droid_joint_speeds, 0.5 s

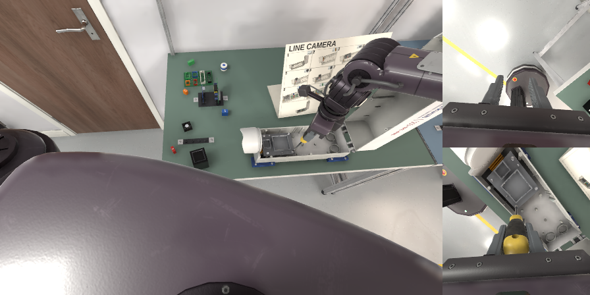R joints 101 31 -121 96 -64 7 -102, 485 -149 1050, 0 0 -100, 97 -22 0, 31. L joints 67 136 -101 121 -58 1 -47, 108 539 1055, -1 0 -100, 87 -50 0, 44. Torso joints 912. Base. Head 20 66. Camera 109 23 1600, 38 14 -91, 34 -94 0

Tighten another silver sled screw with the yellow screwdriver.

[-0.21, 0.09, 0.31, -0.02, -0.22, -0.16, 2.01, 1.00, 0.00, 0.00, 0.00, 0.00, 0.00, 0.00, 0.00, 0.60, 0.000, 0.000, 0.000, 0.000, 0.00, 0.00]
